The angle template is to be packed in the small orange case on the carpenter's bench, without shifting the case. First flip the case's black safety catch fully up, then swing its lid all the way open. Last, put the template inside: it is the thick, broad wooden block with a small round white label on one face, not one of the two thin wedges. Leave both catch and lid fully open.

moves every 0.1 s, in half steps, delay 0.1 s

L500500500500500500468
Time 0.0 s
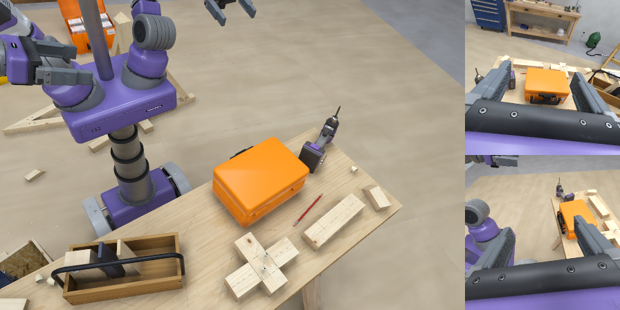C550 R432604389578538550555495417094e355572427 L514613469554526420417502445094e422600560

L510508490504500502500
L525522473508498508500
L538540452514498511500
L541556434519496513500
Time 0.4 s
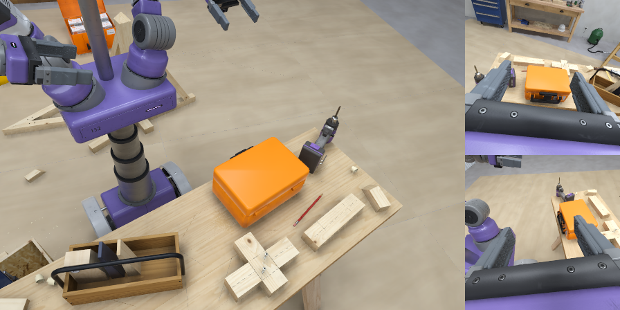C550 R432604389578538550555495417094e355572427 L518616465553531421417501444088e426596558

L533566425519496513500
L523574423519496513500
L517578427519496513500
L515582431517496513500
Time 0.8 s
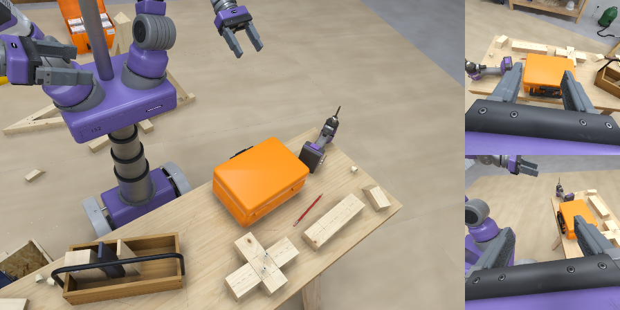C550 R432604389578538550555495417094e355572427 L524631450551547428418501443062e443581545

L512588438512498512500
L510592444512498510500
L508598452510498508500
L506600458510498508500
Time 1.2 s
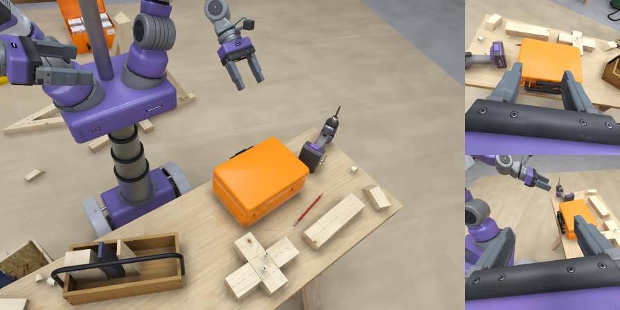C550 R432604389578538550555495417094e355572427 L527650437548558434419500441062e462574529

L503602462510498506500
L501602468508498504500e541492360
L491602474506500504500e534504357
L485608481506498508500e545522372
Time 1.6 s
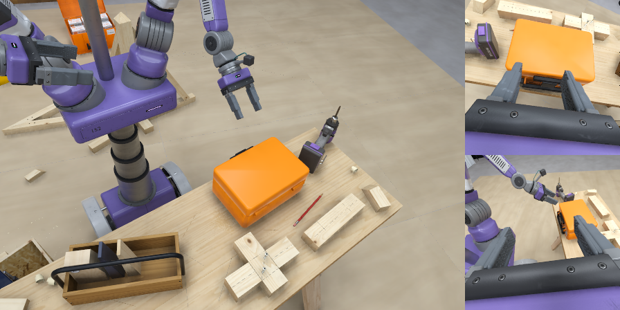C550 R432604389578538550555495417094e355572427 L528672429546564439420501440062e476573506

L479606487506498508500e554538396
L474606497506498506500e561550416
L470594503506500504500e560554436
L472578503506500504500e554550454
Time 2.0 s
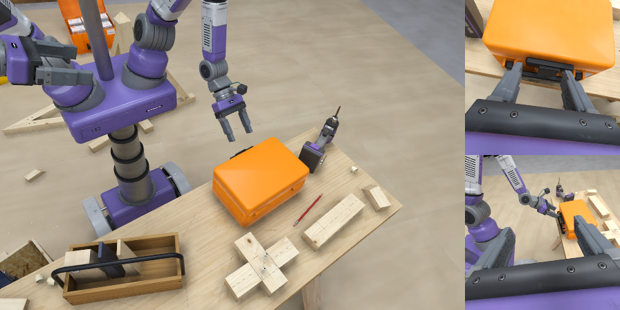C550 R432604389578538550555495417094e355572427 L523694427544569443421500439062e488580482

L478558503504500504500e545542470
L484542503e535532485
L490526502502500502500e522522493
Le508508500
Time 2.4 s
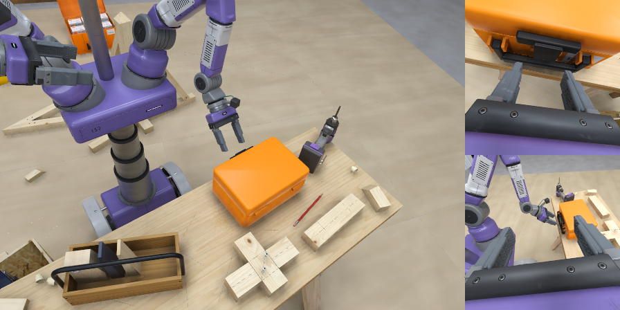C550 R432604389578538550555495417094e355572427 L519706427542572444421500439062e498590475

hold
hold
L502500498500500500492
L508508490e510510498
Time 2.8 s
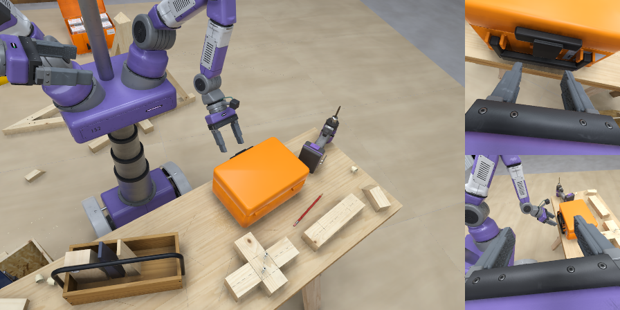C550 R432604389578538550555495417094e355572427 L518706427542572445421500439062e499591475

L513518481e520522495
L517522477e524528495
L517520475e524526497
L513518479e520524497
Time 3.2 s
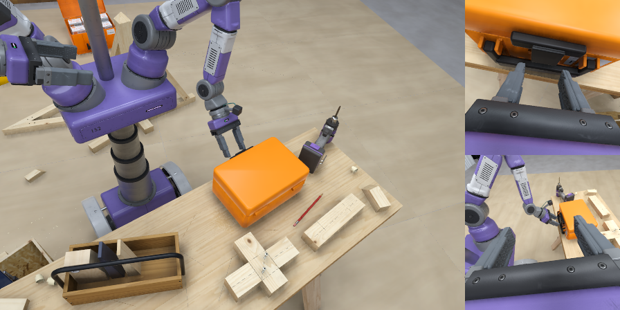C550 R432604389578538550555496417094e355572427 L521710423542572445421500439054e502595474

L509516486e518520499
L506512492e514516501
L506508494e510512504
Le506508502
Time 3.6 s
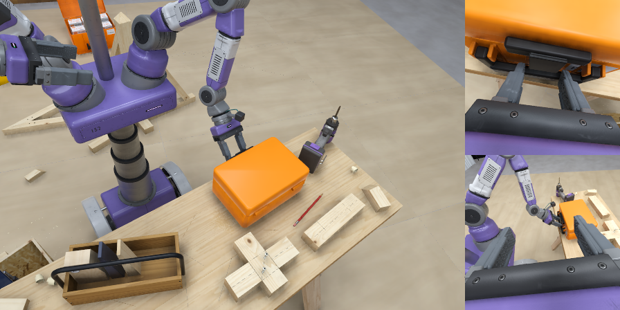C550 R432604389578538550555495417094e355572427 L523713420542572445421500439054e506599474

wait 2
L500500500500500500460
L500500500500500500460
L500500500500500500460
hold
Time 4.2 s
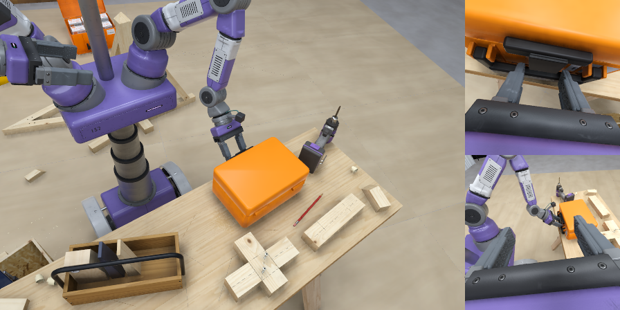C550 R432604389578538550555495417094e355572427 L523713420542572445421500439054e507600474

L500500500500500500460
L500500500500500500490
L500500500502500500490
L500498502506500504490
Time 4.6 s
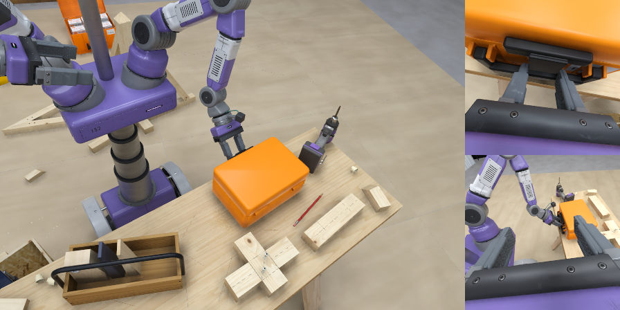C550 R432604389578538550555495417094e355572427 L523713420542572445421500439043e507600474

L498498504512500508500
L496496506518500511500
L494496508523500515500
L494494510527500519500
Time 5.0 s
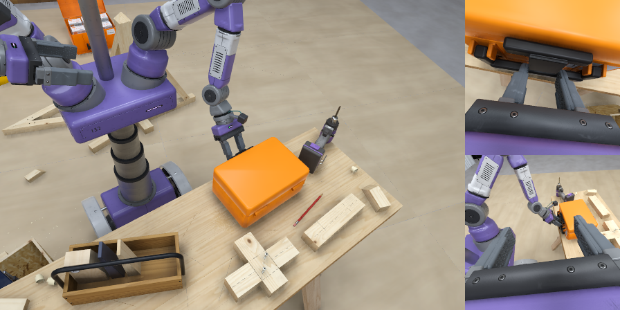C550 R432604389578538550555495417094e355572427 L523713421536580452421500439043e504596474

L492494510531500521500
L492494510531500523500
L492492510531500523500
L492492508529500523500
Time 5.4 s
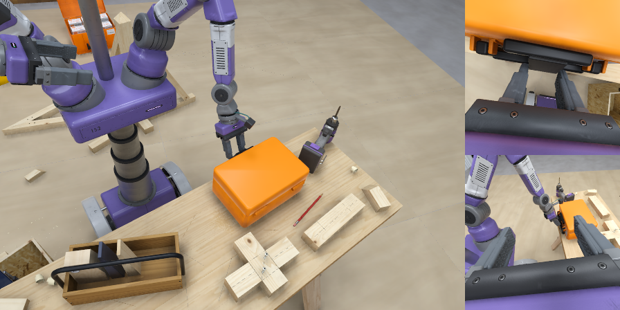C550 R432604389578538550555495417094e355572427 L521711423522593471420500439043e493589468

L492490506529498521500
L494488506531500521500
L494486506531500523500
L496488506531500523500
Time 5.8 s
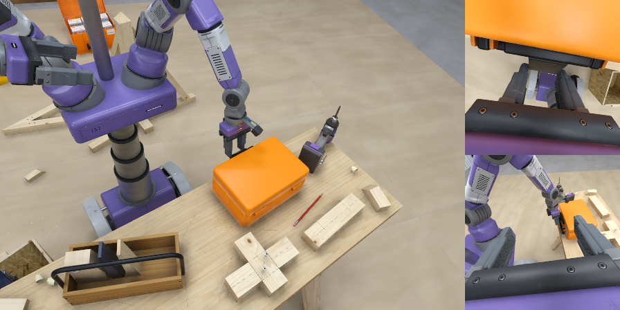C550 R432604389578538550555495417094e355572427 L520708425506599492421499439043e478589453

L496490506531500521500
L498490504529500521500
L498488504529500519500
L500490504525500517500
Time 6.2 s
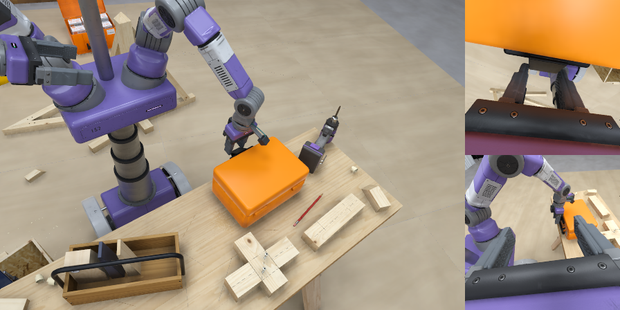C550 R432604389578538550555495417094e355572427 L519705426489599513421499439043e476596444

L500492504523500515500
L500494502518500511500
L500496502512500508510
L500498502508500504509
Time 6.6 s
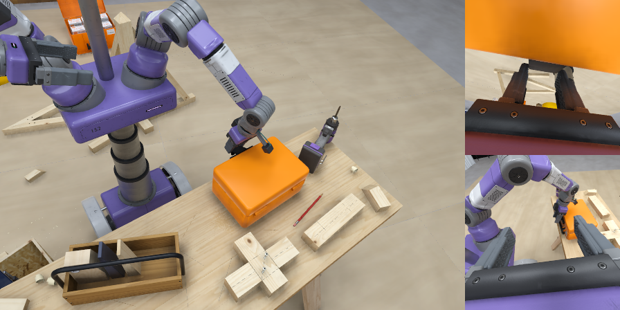C550 R432604389578538550555495417094e355572427 L519703426479594527421500439043e478603439

hold
hold
hold
hold
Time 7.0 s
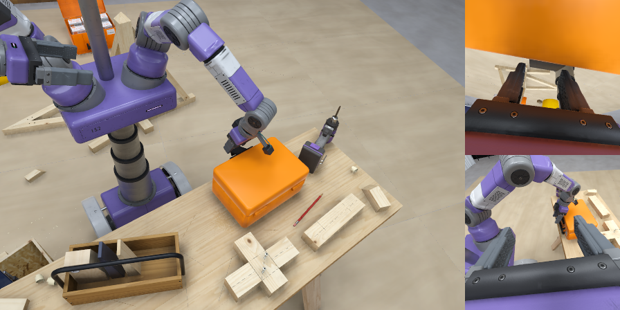C550 R432604389578538550555495417094e355572427 L519703426478593529421500439052e479605438

L500502500498500498500
L500506500488500490500
L500508502475500481500
L498508502469500477500
L498510502469500477500
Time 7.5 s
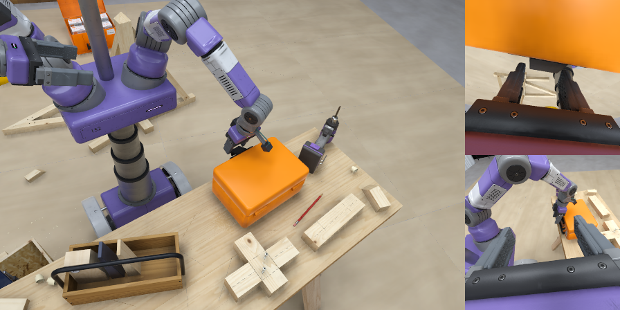C550 R432604388578538550555496417094e355572427 L519704426484597521421500439052e477600441

L500512500469500477500
L500512500471500477500
L500510500471500477500
L500510498469502477500
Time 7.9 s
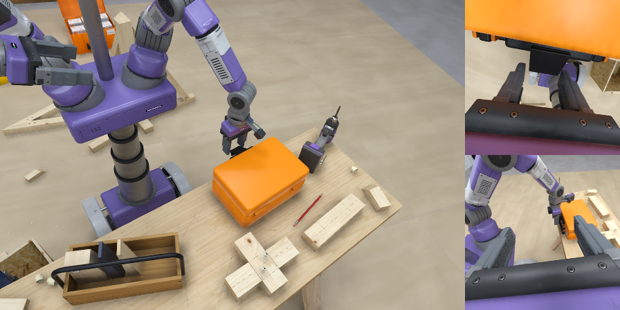C550 R432604389578538550555496417094e355572427 L519707427501600499421500439052e475591449

L502512498469500475500
L504512500469500475500
L506512500471500477500e588506593
L508508498469500477500e587522585
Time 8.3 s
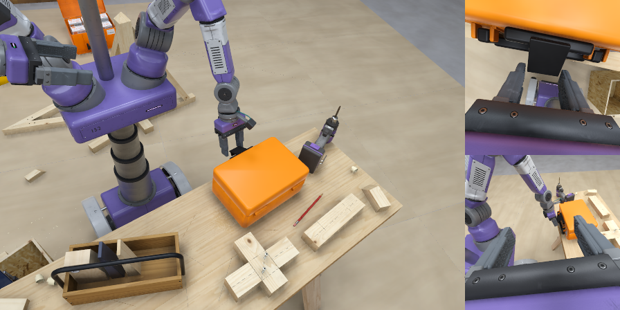C550 R432604389578538550555495417094e355572427 L518710426518596477421500439052e485586463

L506508494469500475500e577532563
L506506490467500475500e566540541
L506510490467500477500
L506510490467500477500
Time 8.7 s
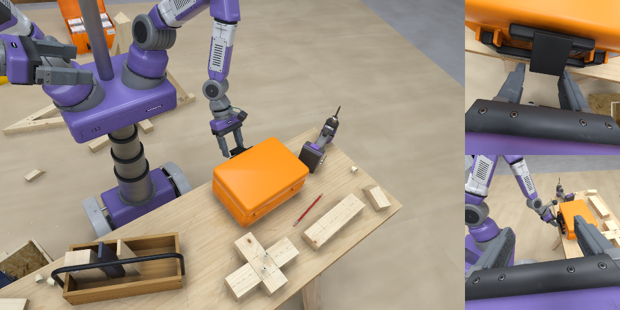C550 R432604389578538550555495417094e355572427 L520712426534584457421501439052e501592477

L506510492469500477500
L504508492469500477463
L502506494475502483500
L502502498486500489500
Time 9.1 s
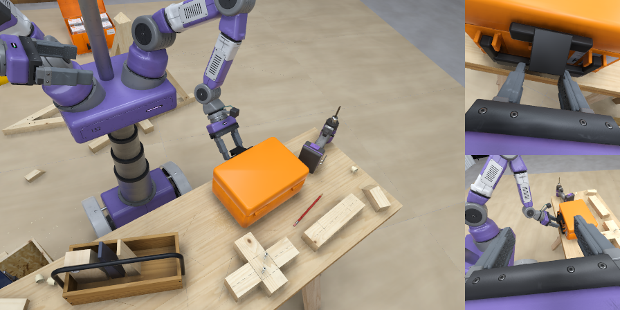C550 R432604389578538550555495417094e355572427 L521713424547565440421500439052e511605477

L504500500494500494500
L500502500498500498500
hold
L500500500
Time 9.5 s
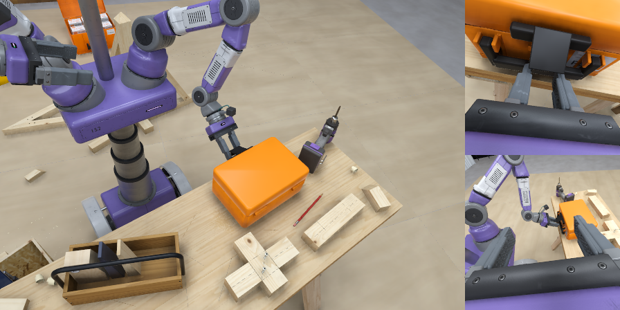C550 R432604389578538550555495417094e355572427 L521714423550558435421500439027e514610477

hold
hold
hold
L502490496
L502476494
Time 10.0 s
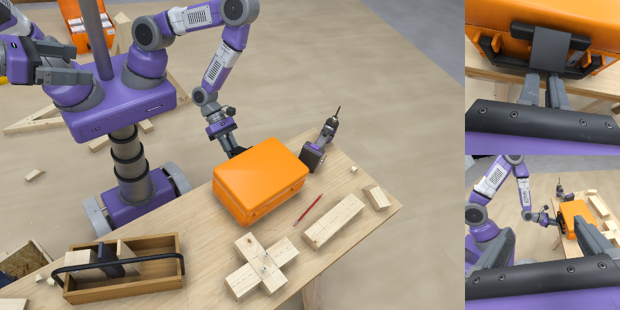C550 R432604389578538550555495417094e355572427 L521714423550558436421500439015e514610477

L502464494
L502452496
L504438492
L508426488
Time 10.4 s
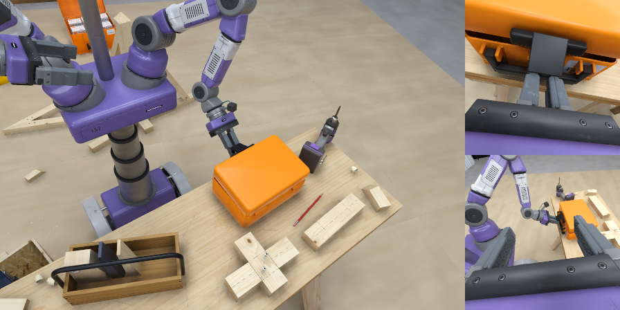C550 R432604389578538550555495417094e355572427 L521707423550558436421500439015e511602480

L513416481494500496500
L519410473490500492500
L527412467492500494500
L531414461496500496500
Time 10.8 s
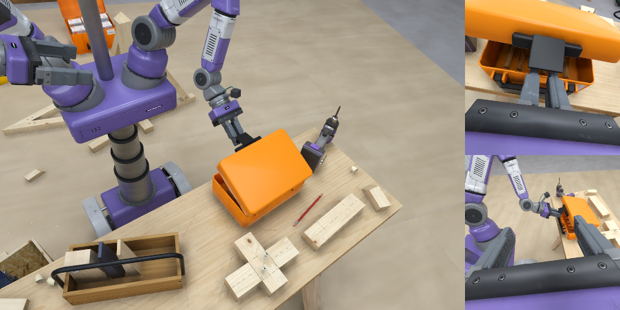C550 R432604389578538550555495417094e355572427 L524690419551555434421500439015e501589487

L534420455
L538426448
L544432442498500500500
L548440438498500498500
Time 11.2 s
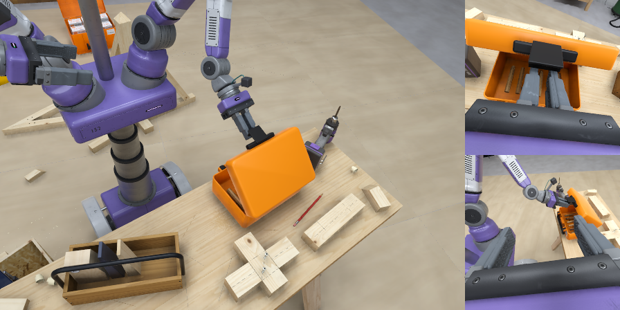C550 R432604389578538550555495417094e355572427 L531672410552553433421500439015e492581492

L548450438
L548458438e499504468
L546466440498500498500e503508462
L542474444
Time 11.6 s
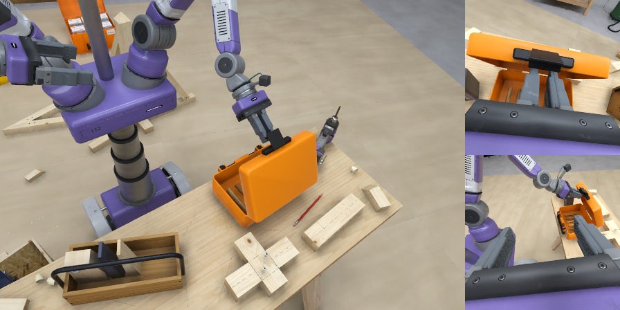C550 R432604389578538550555495417094e355572427 L541661396552552432421500439015e491581488

L536482451
L532488457
L529492463
L525496469498500498500
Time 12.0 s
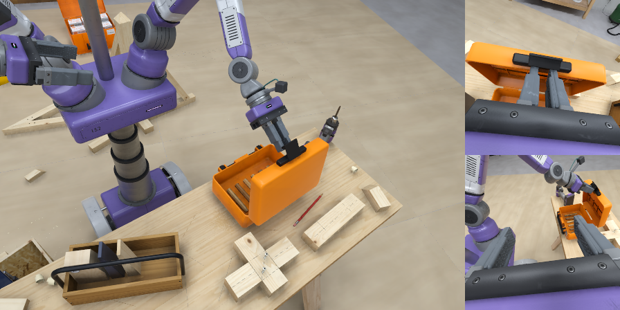C550 R432604389578538550555495417094e355572427 L550657385552551432421500439015e492584480

L523498473
L521498475
L517500477
L513500481
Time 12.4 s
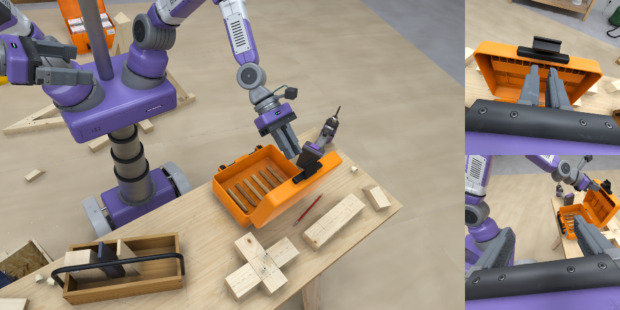C550 R432604389578538550555495417094e355572427 L555656379553550431421500439015e494587475

L508502490
hold
hold
hold
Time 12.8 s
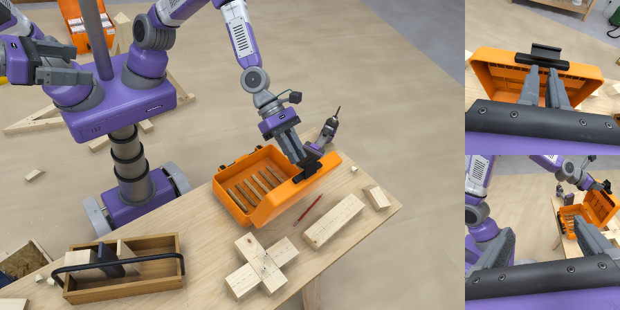C550 R432604389578538550555495417094e355572427 L557657377553550431421500439015e494588472

R510510488502508502474 L491496526500498500500
R523524473502518504500 L488494553500494500500
R533534463502528506500 L515492575500488502500
R536540457504534508500 L549492584502480502500
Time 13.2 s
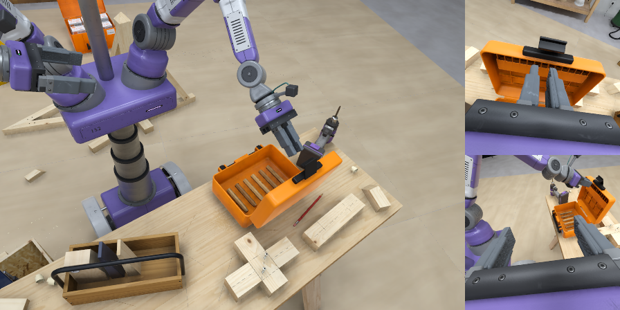C550 R435607385581539543548497412092e356572427 L555656384555550433423500437015e493586477

R536544449504538510500 L577494583502476504500
R532546447504538510500 L587494575502474504500
R528546447504538508500 L593496572502474504500
R524546449504536508500 L587496571502474502500
